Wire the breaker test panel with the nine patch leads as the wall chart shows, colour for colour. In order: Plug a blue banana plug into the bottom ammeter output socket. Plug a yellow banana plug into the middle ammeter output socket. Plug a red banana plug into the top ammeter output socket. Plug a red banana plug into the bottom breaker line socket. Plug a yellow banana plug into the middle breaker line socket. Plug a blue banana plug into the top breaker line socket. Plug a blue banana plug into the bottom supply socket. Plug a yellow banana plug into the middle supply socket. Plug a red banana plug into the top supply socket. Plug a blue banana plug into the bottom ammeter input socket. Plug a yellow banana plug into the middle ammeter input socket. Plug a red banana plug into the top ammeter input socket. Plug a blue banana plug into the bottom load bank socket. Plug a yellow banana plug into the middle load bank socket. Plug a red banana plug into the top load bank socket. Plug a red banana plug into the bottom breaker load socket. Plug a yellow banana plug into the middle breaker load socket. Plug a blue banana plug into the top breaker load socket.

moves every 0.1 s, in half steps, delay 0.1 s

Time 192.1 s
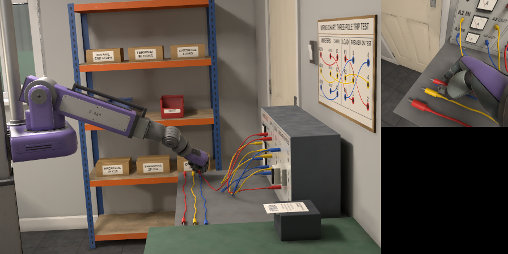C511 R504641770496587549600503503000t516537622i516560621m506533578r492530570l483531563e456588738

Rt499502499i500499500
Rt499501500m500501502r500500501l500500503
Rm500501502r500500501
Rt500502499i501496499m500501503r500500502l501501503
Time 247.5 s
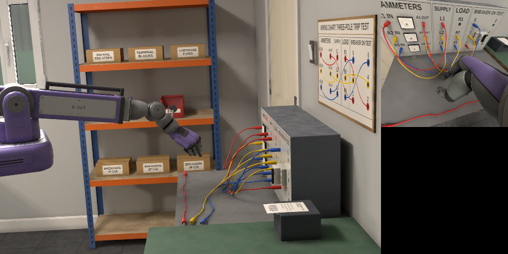C511 R500614733519586547587508451005t515531622i515565623m506536587r491532578l482532570e443565709

R452542591501464498500
R451544585501464498500
R454548577499466497500
R463552571499466497500
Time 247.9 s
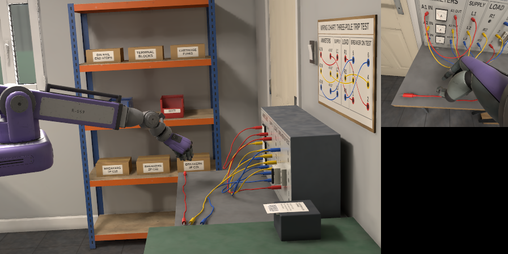C511 R489624753507587550597505477005t515531622i515565623m506536587r491532578l482532570e436574719

R480556571501468498500
R495556566500472500500
R501546553500478500500
R501532534500484500500
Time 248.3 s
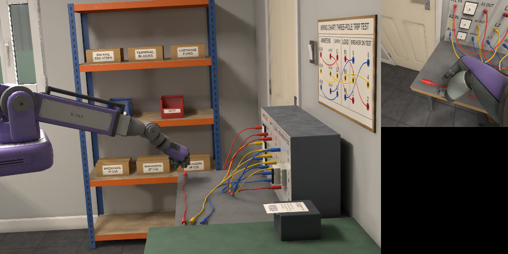C511 R485635766498587550600504497005t515531622i515565623m506536587r491532578l482532570e438583726

R501518517
R500506507500496500500
R502500501
hold
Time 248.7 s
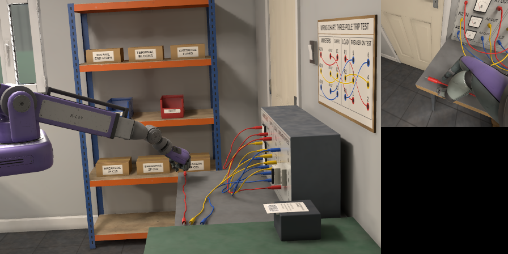C511 R485637769496587549600504501005t515531622i515565623m506536587r491532578l482532570e440586728

hold
hold
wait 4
R507502512
R514508526503502499500
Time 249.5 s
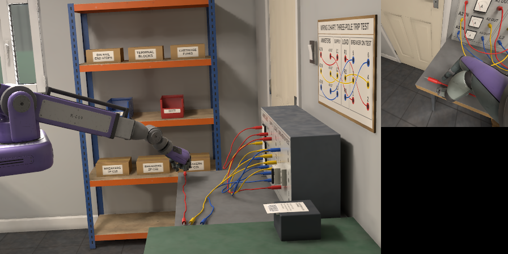C511 R486638770496587549600504501005t515531622i515565623m506536587r491532578l482532570e440586729

R516516530
R512524525t500502500i500498500
R507524514t500505499i500496500m500500499l501500500
R502520504t501509497i501492498m500498496r500499496l501500497
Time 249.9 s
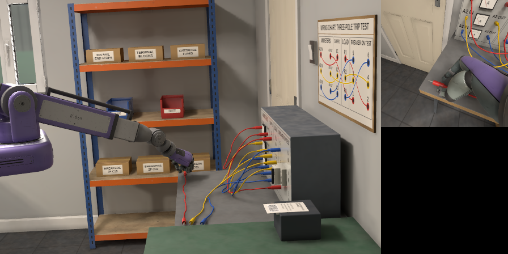C511 R489642775497586550600503500002t515533622i516563622m506536587r491532578l482532570e443590734

R501512498t499500500i500499500m499500500r500500499l500500501
R499504497t500497501i500503501m500501501r500500501l500500501
Rt499498501i499507501m500501502
Rt500506499i500497500m500500499r500499498l501500499
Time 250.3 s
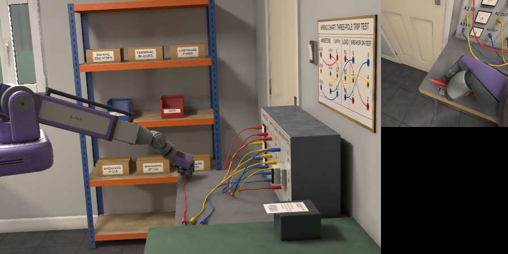C511 R489644775497586550600503500000t516535621i516564622m506536586r492531578l482532570e443592734

Rt500508498i501493499m500498496r500499496l502499496
Rr500499496
Rt500507498i501494499m500498496r500499496l502499496
Rm500498496r500499496l501499496
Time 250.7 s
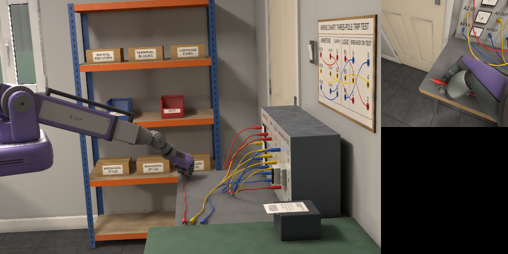C511 R489644775497586550600503500000t516538621i516561622m506534582r492530574l483531566e443592734

Rt499508498m501499496r500499496
Rm501499496r500499496l501500497
Rm500499496r500499496
R499494497m500499496r500499496l501501498
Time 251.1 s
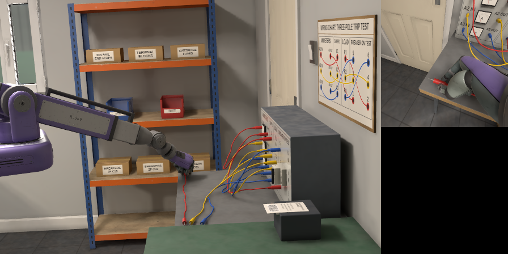C511 R489644775497586550600503500000t516538622i516561622m507533577r492529570l484530561e443592734

R498484499499500497500
R491480496500500488500t500506498i500495499m500500497r500500497l500501499
R481490492500500478500t501504499i500498500m500501500l500500501
R475498491500502474500m500501502r500501499l500500503
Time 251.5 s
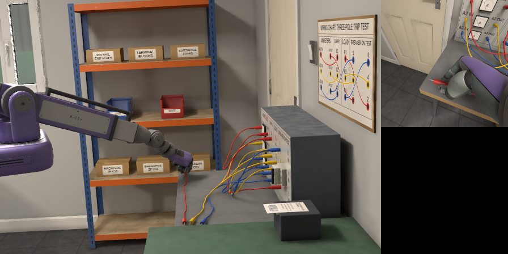C511 R487641775504587550600496500000t515538622i516561622m507533574r492529568l483531559e439591733

R477500492502502472500m500501503r499501501
R478502493500500474500l500501503
R479502496501498477500
R482504495500500481500
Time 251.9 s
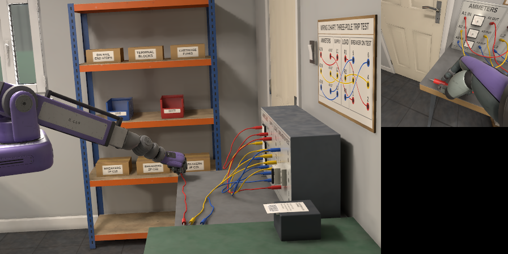C511 R483642773519584550597478500000t516538622i516562622m507534577r492530570l483531562e429596731

R484504495501500484500
R491506496500500488500
R494510498500500493500
hold
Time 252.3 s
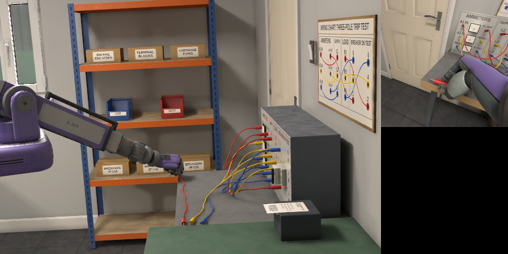C511 R481644773526582550595469500000t516538622i516562622m507534577r491530570l483531562e425600731

hold
hold
R502502497
R502506497
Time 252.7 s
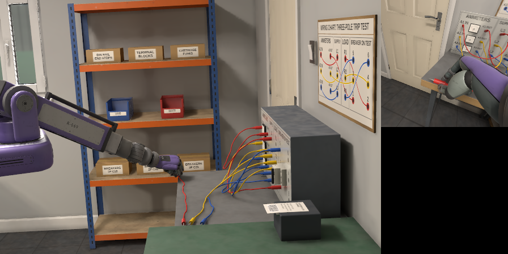C511 R481644773527582550595469500000t516538622i516562622m507534577r491530570l483531562e425600731

Rt501504498m500500502r500500499l501500502
Rt500503499i500498500r500500501
Rt500502499m500500502l501500503
Ri500498500m500501502r500500501l500500503
